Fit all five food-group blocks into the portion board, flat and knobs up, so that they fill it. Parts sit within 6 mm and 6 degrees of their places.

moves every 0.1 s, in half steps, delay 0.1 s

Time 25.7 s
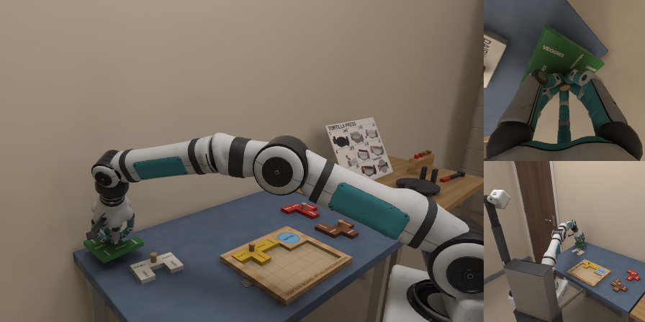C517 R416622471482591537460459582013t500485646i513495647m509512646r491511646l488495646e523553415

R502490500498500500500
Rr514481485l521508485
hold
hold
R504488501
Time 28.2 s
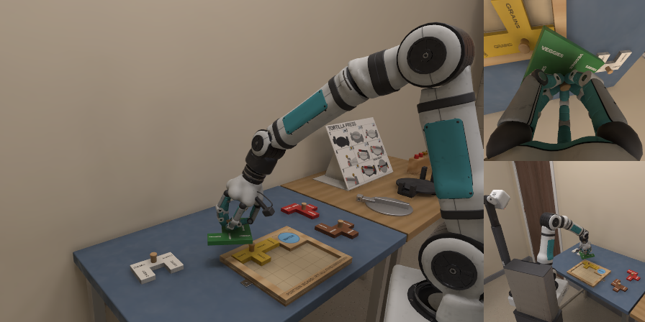C517 R503612471462592510410460519013t500486646i513495646m509512646r492512646l488496646e588498403

R623504500500460498500
R621506501500460498500
R619506501500462498500
R613508500498466498500i477510483m485482486r513482486l521507485
R605510501498468498500
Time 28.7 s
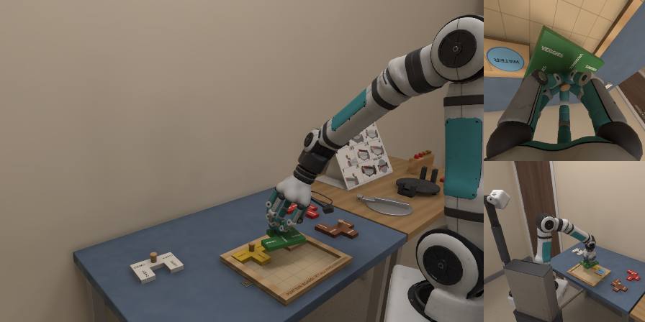C517 R536614471460592497409460486013t500486646i513495646m509512646r492512646l488496646e597496399

R591514501500470498500
R574518501500476498500
R548528500501484496500
R522536501
R506532501
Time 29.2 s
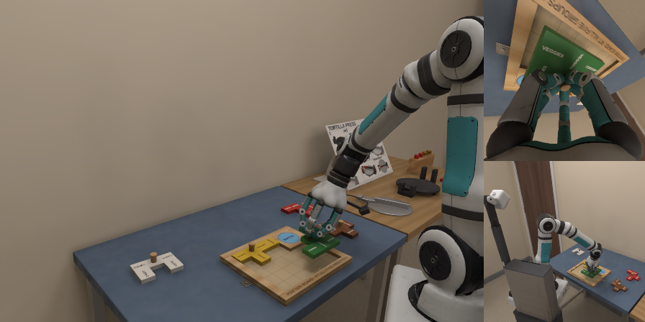C517 R555619471462592489414461468013t500486646i513495646m509512646r492512646l488496646e598497404

R502522500
R500512500
R500504500
hold
hold
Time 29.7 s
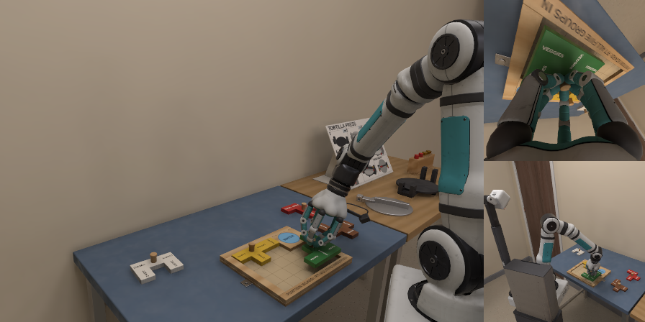C517 R555624471463592489414462468013t500486646i513495646m509512646r491512646l488496646e597497406

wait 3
R500500500
hold
hold
Rm486481486
hold
R500500498
R500504498502498502500
R502510498
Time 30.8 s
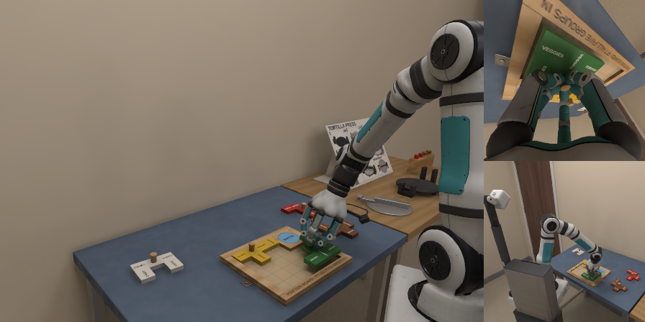C517 R555625471463592489414461467013t500486646i513495646m509512646r492512646l488496646e597497407

R502512498500500500500
R500510500
R500506500
R502502498
R504500497
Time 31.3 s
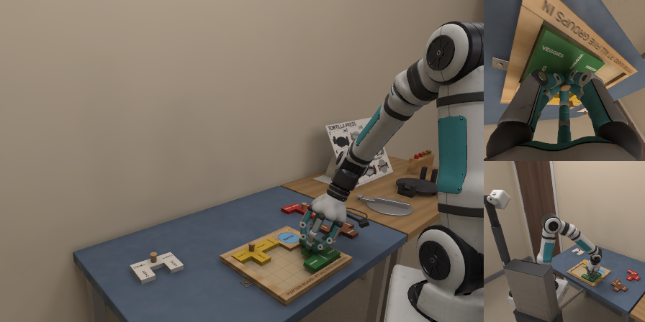C517 R555627471463592489414461467013t500486646i513495646m509512646r492512646l488496646e597498408

R504502499498500500500t501515491i476510482m486481485r513482487
R502502498494500499500
R500504500492500497500
R500506502492500497500
R501506504
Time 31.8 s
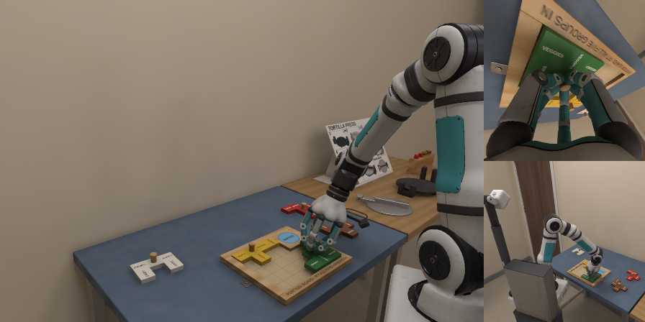C517 R555629471464592485413461469013t500486646i513496646m509512646r491512646l488496646e596498412

R503506504
R504506502
R502506500
hold
hold
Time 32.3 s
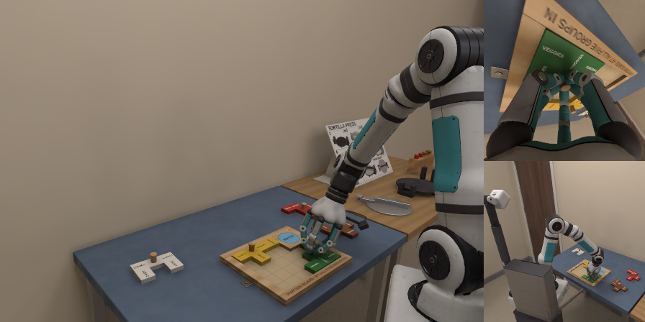C517 R556630472464592484413461469014t500485646i513495647m509513647r491512647l487496646e596499413

Rt501512493i481508487m490485489r511486490l516506489
R500498500t500504498i493503496m496495497r504495497l506502497
Rt500499500i501500500m500501500r499500500l499500500
hold
Rt500499500m500500499r500501500
R500498500i500500499m500500499r500501499l500500499
Rt500497499i502499499m502502499r499502499l498499499
R502496498t500496499i504499499m503503499r498503499l496499499
R502490498t500496500m502503500r498503500l496499500
R500482500t500499500r499502500l498499500
R500470500i502499501m500501501r499501501l498499501
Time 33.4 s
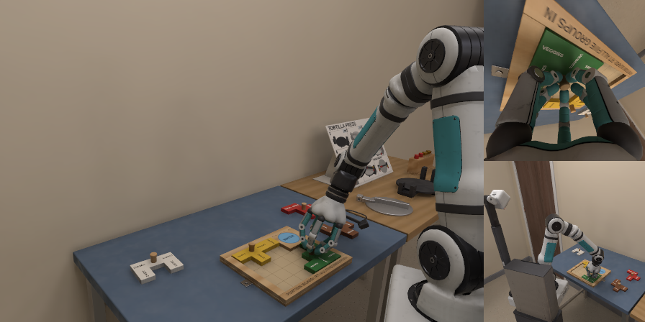C517 R556629472464592484413461469024t500480646i518494646m512517646r488516646l483494645e596498412

R500460498t500500501
R502466498t500499501l498500501
R502480500498500500500
hold
R500498500t500499500
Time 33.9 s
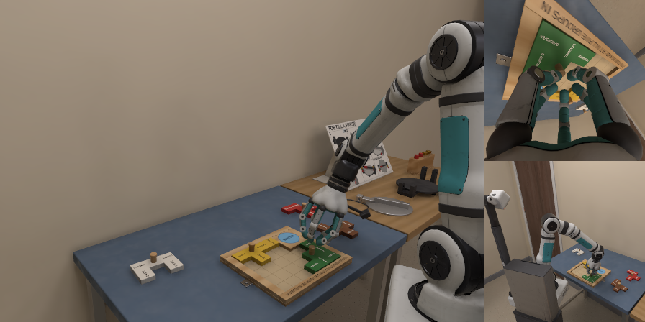C517 R556621472464592484413461469026t500480646i520493647m512518647r488517647l481494646e597497407

hold
hold
R501492504502500500500t500498500i502500500m501501500r499502500l498499500
R504484517506500503500t500498500i503499500m502502500l497499500
R506478549517498506500t500498500
R510476582531496510500m501501500
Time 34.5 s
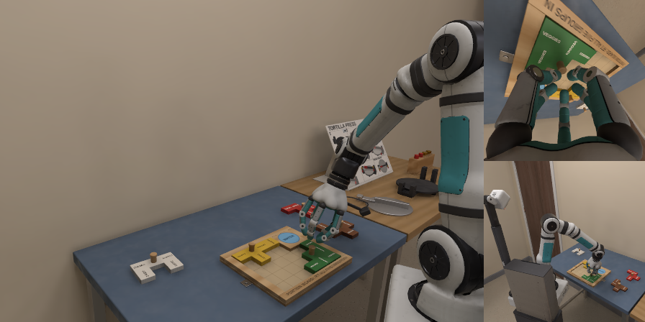C517 R556619475463592487414461468029t500477646i521493647m513518647r487518647l479493646e598497407

R513480604542496505500
R516486615546498500500
R513492619548498490500
R513496621547498480500
R511498620542498471500
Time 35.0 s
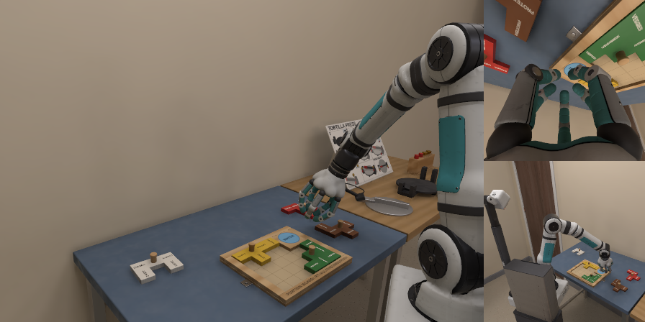C517 R559615506464591521415478452031t500477646i522492647m514519647r487519647l478493646e597499413

R509500616537498466500
R507502604529498465500
R505504589523500465500
R504506581514500466500
R504510577509500465500
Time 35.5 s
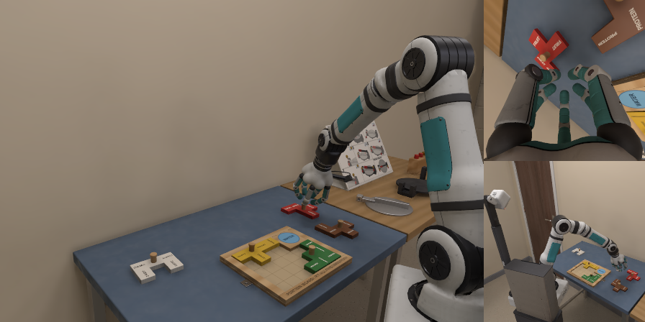C517 R561616535491589545416517448031t500477646i522492647m514519647r487519647l478493646e590505427

R505512569506500467500
R505512559504502472500
R503512541500502482500
R503514523500500488500
R503510510
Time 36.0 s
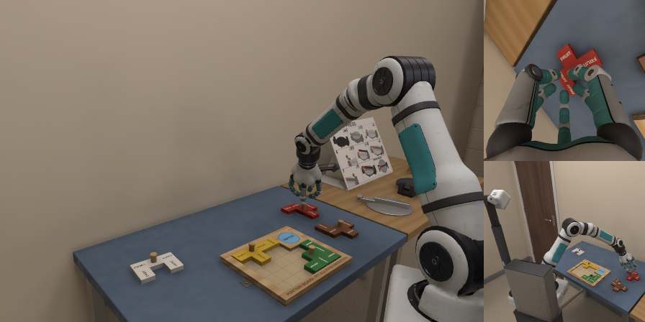C517 R563620550512588547423538449031t500477646i522492647m514519647r487519647l478493646e584513439

R502504502
hold
hold
hold
hold
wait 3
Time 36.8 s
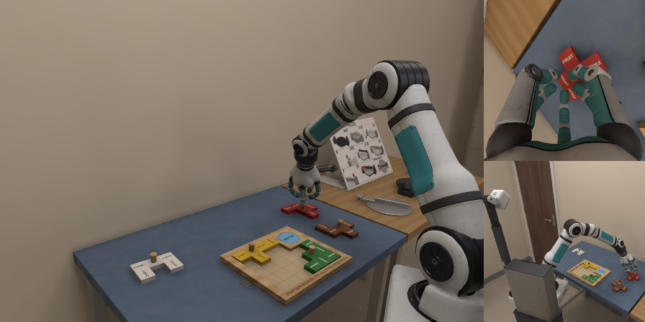C517 R563622551513587547423539449031t500477646i522492647m514519647r487519647l478493646e584514440

R502506496
R502518496
R502530498
R500534498
R500530498
R501524496
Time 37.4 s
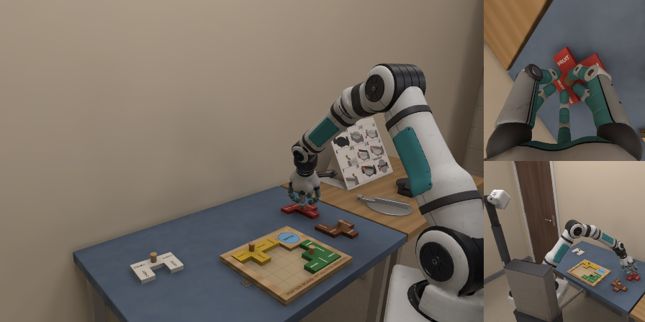C517 R563629551513587547424539449031t500477646i522492647m514519647r487519647l478493646e583517443

R502512496
R502504498
hold
hold
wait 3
R500500498t500503500i496501500m498497500r503496499l503501500
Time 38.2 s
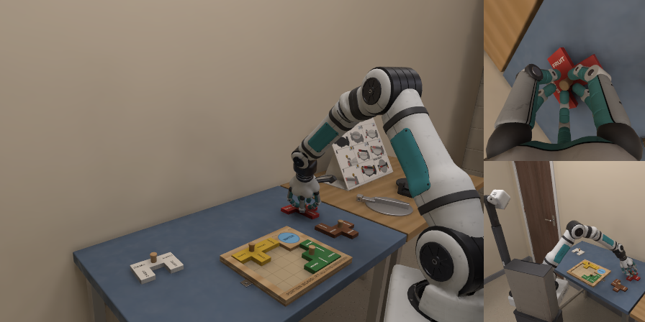C517 R563631551513587547423539449030t500477646i522492647m513519647r487519647l478493646e582517444

Rt500505500i495502500m497496500r503495499l504501500
R500500498i495502500r503495500l504501500
R502500498t500505500i495502500m497496500r503496500l504501500
Rt500505500i495502500m497496500r503496500l504501500
Rt500505500i495502500m497496500r503496500l504502500
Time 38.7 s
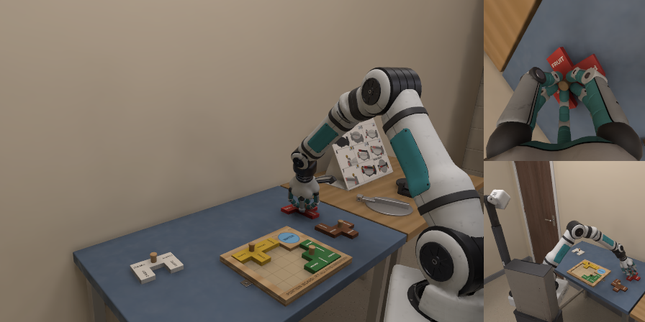C517 R563632551513587547423539449018t500483647i516495647m510514647r491513647l483494647e582517444

Rt500499500i494502500m501500500r503496500l505502500
Rt500499499i499500499m501500499r500500499l505502500
Rt500508496i490503494m494491494r506492494l508502495
Rt500515493i482506488m488484489r511485488l516505489
R500492498l516505488
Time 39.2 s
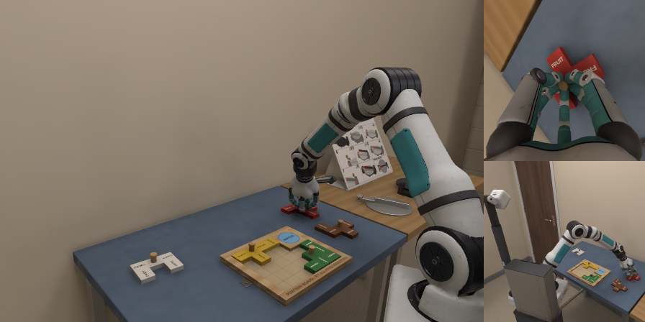C517 R563632551513587547423539449014t500484646i514495647m509513646r492511646l485496646e582518444

R500484498498500500500l516505490
R502472498494500501500m490485490
R502462498492500503500l515504491
R502458500490500503500
R500458500490500503500t500513493i482506489m489484489r511485489l516504491
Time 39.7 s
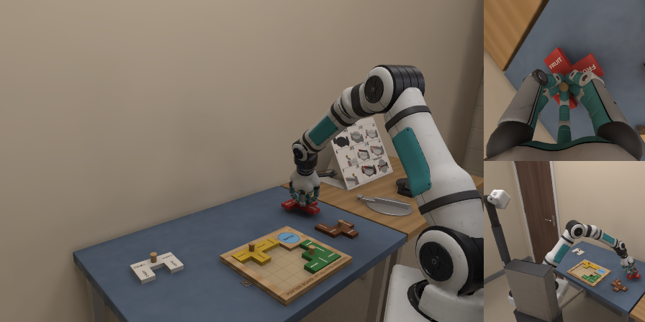C517 R563625551512590541423535447013t500485646i513496647m509512646r492511646l486496646e584516442

R500470500494500503500t500515491i480507487m488482487r512483487l518504489
R500482498t500516490i478507485m486481485r513481485l520505487
R502492498498500500500t500517489i477508484m486480484r514480484l521506486
hold
Rt500517490
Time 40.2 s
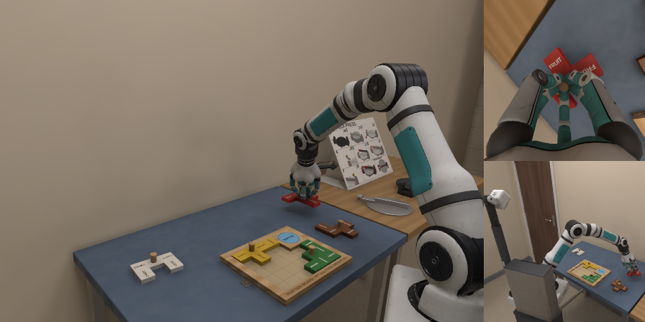C517 R563621551511592538423532445012t500486646i513496646m508512646r492511646l486496646e584515442

hold
R501496496
R501488496
R499478492
R491468463502500502500
R479462429
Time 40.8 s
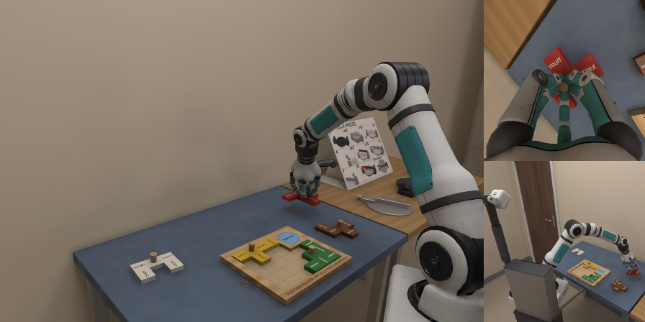C517 R562617548511592538422532445012t500486646i513496646m508512646r492511646l486496646e585513438

R472466400501502504500l520505487
R468478387501502504500
R467488383503502504500
R465494381501500504500
R467496381499500504500
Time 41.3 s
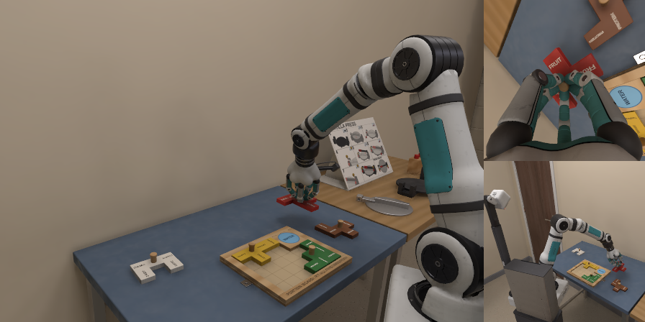C517 R554612518508591541421531447012t500486646i513496646m508512646r492511646l486496646e588501416

R467498381
R467502383500500502500
R466504385
R470508391498498500500
R472512400
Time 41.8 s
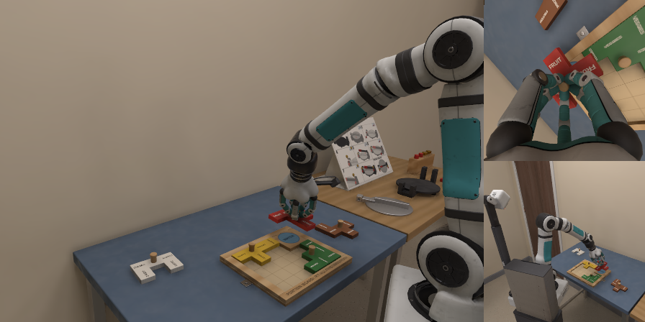C517 R545613487507591541421530447012t500486646i513496646m508512646r492511646l486496646e594496398

R475518414
R479524431t500518489m486479483l520505488
R487532458
R496538483
R501534496
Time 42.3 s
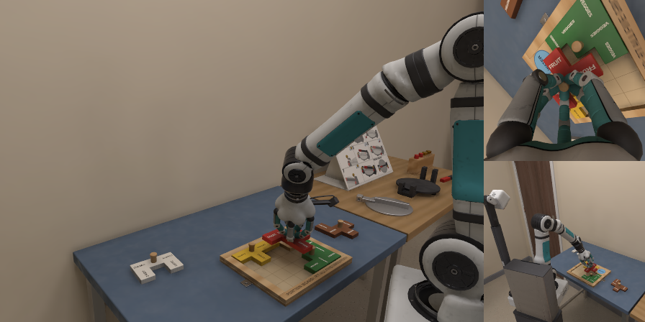C517 R541621471507591541421530447012t500486646i513496646m508512646r492511646l486496646e593496396

R500522500
R500510500
R502504500
hold
Rt499518489i478507485m485479483r513480484l519504488
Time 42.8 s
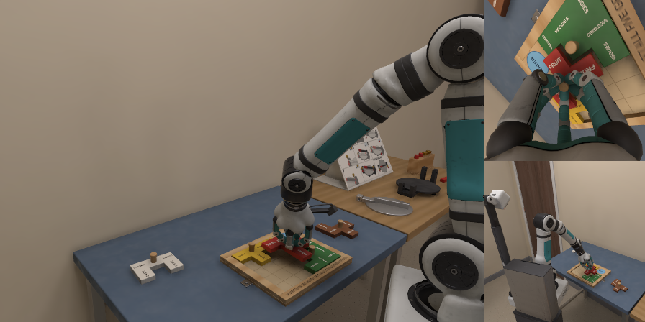C517 R540624471507591540421530446012t500486646i513496646m508512646r492511646l486496646e591496398

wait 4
R502498502
hold
R502500502t499518488l518505489
hold
hold
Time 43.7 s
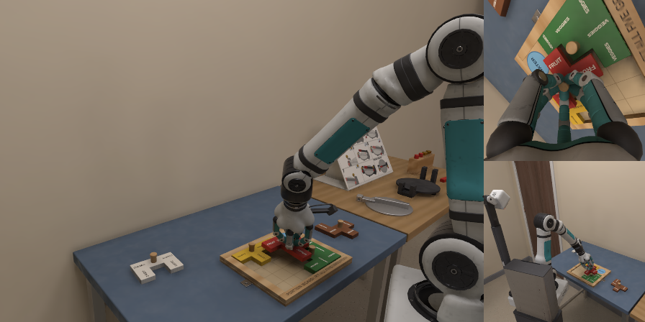C517 R540624472507591540421530446012t500486646i513496646m508512646r492511646l486496646e591496398

R502502500500498502500
R502506500
R502510500498498500500
R502512498
R502510500
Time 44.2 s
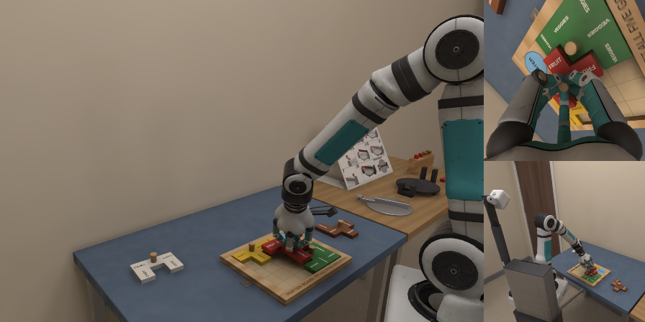C517 R540627472506592540422529445012t500486646i513496646m508512646r492511646l486496646e590497399

R502506500
R504504501
R506502499
R506500499500500498500
R506500501499500496500
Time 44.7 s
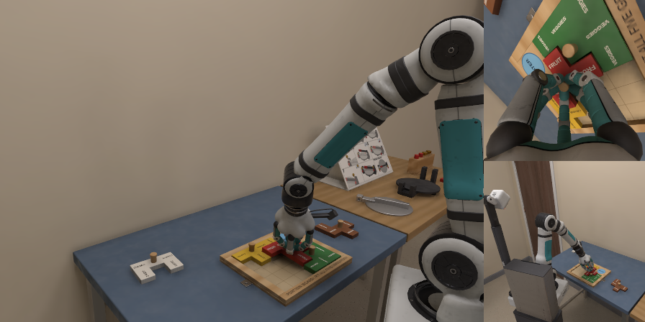C517 R541628471507592540422530445012t500486646i513496646m508512646r492511646l486496646e589497400

R502502502497500494500
R500502502497500494500t499518489m486478482r514480484l517505490
R498504502497500496500t499518489
R498506502t499518488
R500508502t499518488
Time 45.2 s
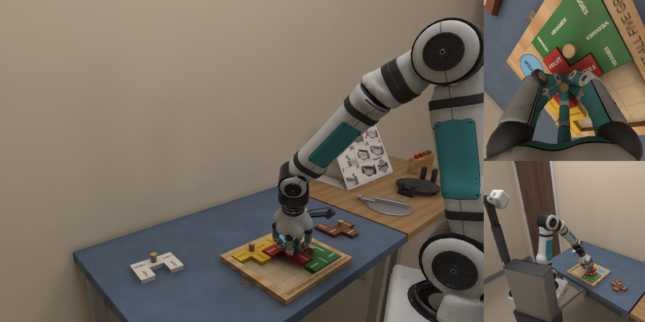C517 R541629472511592537423531444012t500486646i513496646m508512646r492511646l486496646e586498402

R502506500t499519488
Rt499519488
Rt499519488
Rt499519488
Rt499519488
R502500500t499514492i484506490m489483487r511485489l513503493
Rt500505498i494502497m496494497r504494497l505501498
R502498500t500499500i501500500m500501500r500501500l499500500
hold
Rt500499499m500501499r500500499
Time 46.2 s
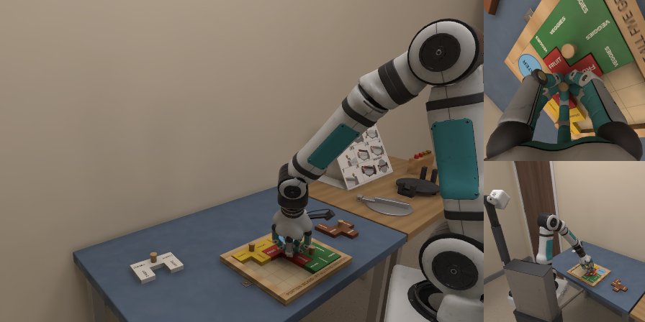C517 R541630472511592537423531444016t500484646i515495647m509514646r491512647l484496647e586498402

Ri500500499m501500499r500500499l500500499
R502498500t500497499i502499499m502502499r498502499l498499499
Rt500496500i504498500m503503500r497503500l496498500
R502494500i504498500r497503500
R500490500t500499500l498499500
R500482500i502499500r499502500l499500500
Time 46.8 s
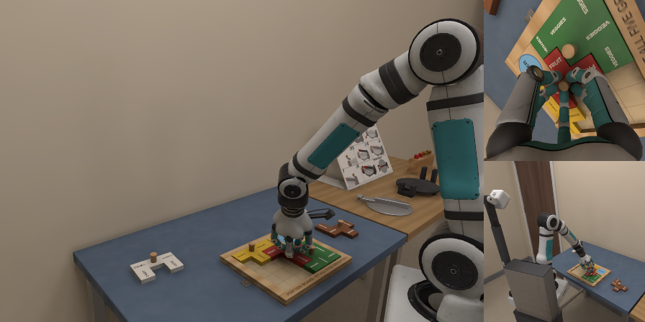C517 R541629472511592537423531444024t500479646i518494646m512517646r488515646l480494646e587498402

R502470500t500500501
R502460500i501500500
R502466500l500499500
R502480500
Rl500499501
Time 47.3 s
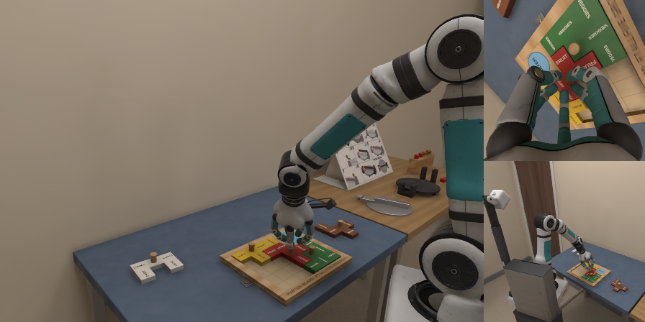C517 R541622472510592537423531444025t500479647i520493646m512517646r488517646l480494646e591496398

hold
hold
R505492505t500497500i503499500m502502501r499502501l498499500
R513484510
R534476531502500498500r499502500
R556474551504500499500m501501500
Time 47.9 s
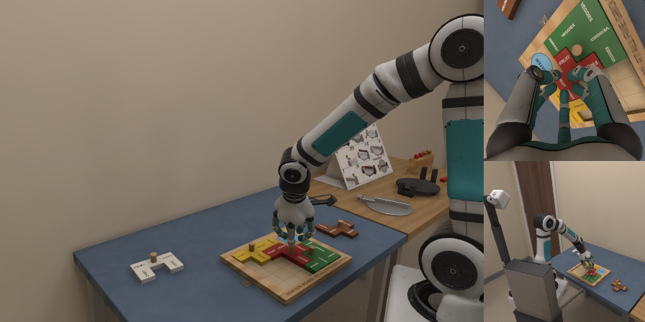C517 R543619474511592537423532444029t500477647i522493646m513518647r487518647l479493647e593496397

R572480566504498499500l499500500
R581486573504498499500
R585492577504498499500
R585496577506498499500
R583500575
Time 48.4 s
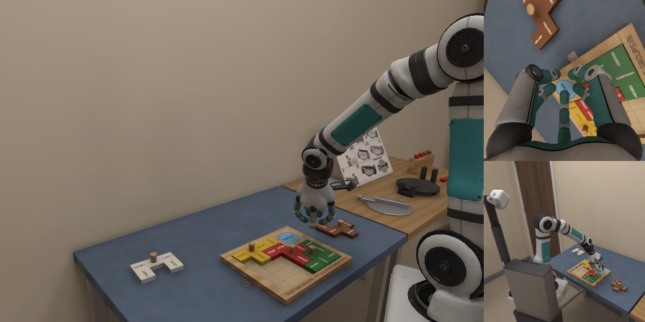C517 R563615493511591541425534444031t500477647i523492646m514519647r487519646l478492647e596496399

R581504573504500499500
R576508568506500499500
R567512561506498499500
R554514549
R543516540504500499500
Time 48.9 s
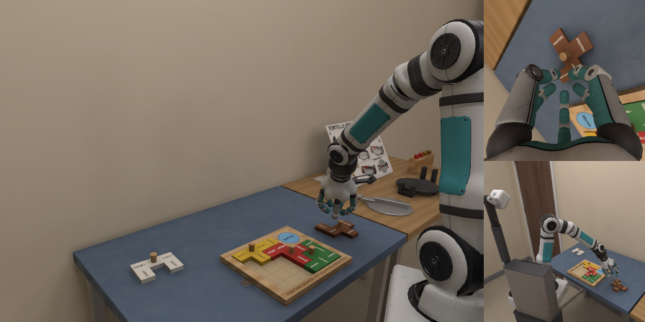C517 R583617512510589544425536444031t500477647i523492646m514519647r487519646l478492647e597498409

R529516526
R516516514502500498500
R507510507
hold
hold
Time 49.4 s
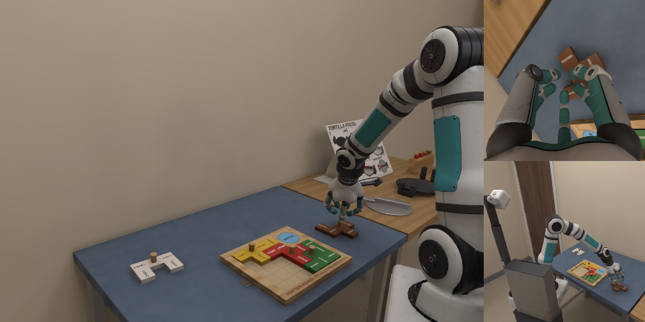C517 R588621517511588546426538445031t500477647i523492646m514519647r487519646l478492647e597499414

R500500498
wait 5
R500498498
hold
hold
hold
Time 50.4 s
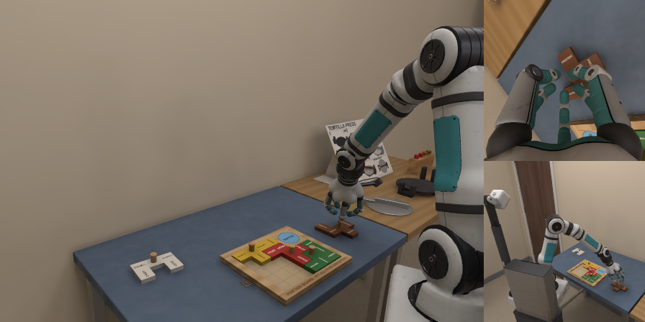C517 R588622517511588546426538445031t500477647i523492646m514519647r487519646l478492647e597499414

R500508498
R500520498
R500530500
R500536500
R500532498
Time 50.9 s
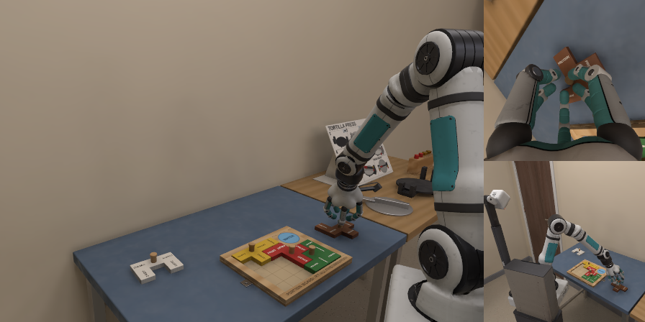C517 R588628517511588546426538445031t500477647i523492646m514519647r487519646l478492647e596500418

R500524498
R502512500
R502506500
hold
hold
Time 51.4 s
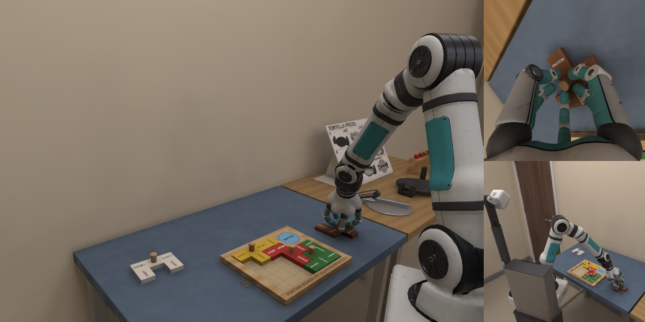C517 R588631517511588546426538445030t500477647i523492646m513519646r487519646l478492647e595501421

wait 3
R500500498t500504500i497501500m499498500r502498500l503501500
R500502498t500506500i496502500m498497500r503496500l505502500
Ri496502500m498497500
Rt500506500i495502500m498497501r503496500l505502500
Rt500506500i495501500m498497501r503496500l505502500
Rt500506500i495501500m498497500r503496500l505502500
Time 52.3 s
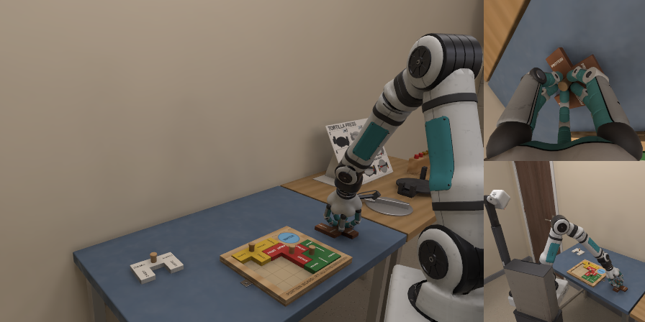C517 R588632517511588546426538445020t500483647i518494647m511515647r490515647l483494647e595502421

Rt500500499i495502500m497496500r503496500l506502499
R500500500i495502500m500500499r500499500l501500499
Ri497501500r500500499
Rt500510496i491503495m494492495r506492495l511504494
R500494500498500500500t500517493i483505489m489485490r511484489l520507489
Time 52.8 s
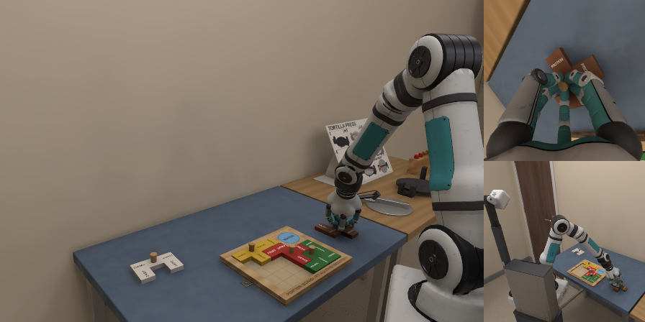C517 R588632517511588546426538445018t500483647i514495648m510514647r491513647l484495647e595502421

R500486500i484505489m489485490l520507489
R502472500496500501500t500514493
R502464498492500503500i484504489m489485490r510484489l518505489
R502458500490500503500
R500460502490500503500t500514492i482505488m487484488r512482487l520505487
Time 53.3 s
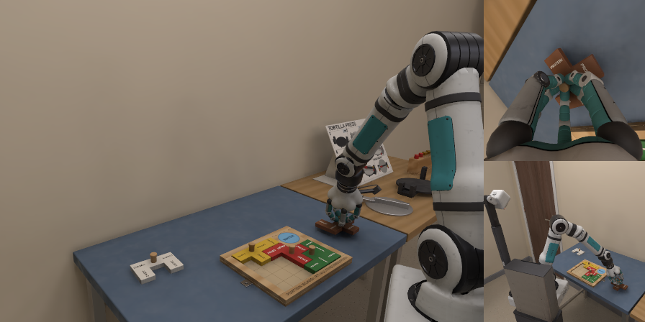C517 R588626517510591541425534443013t500487647i512496646m510513646r492512647l486496647e596500417

R500472500t500516490i480506486m486482486r513480485l522506485
R500484500496500501500t500517489i478506484m484480484r514479483l524507483
R500492498l524507484
Rt500517490
hold
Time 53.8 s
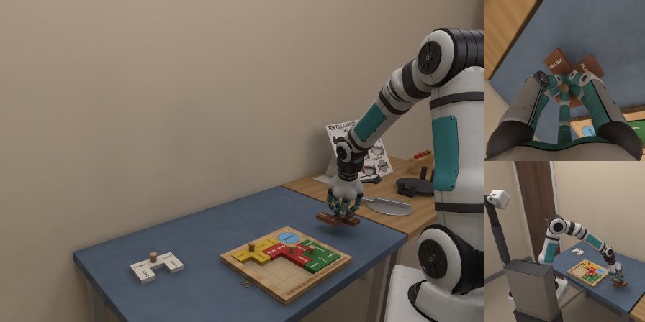C517 R588621517509593537425531442013t500487646i512496646m510513646r492512647l487496646e597500416

hold
R500490500
R497478496
R473466472500500502500
R446464447499500504500
R427470428497502506500
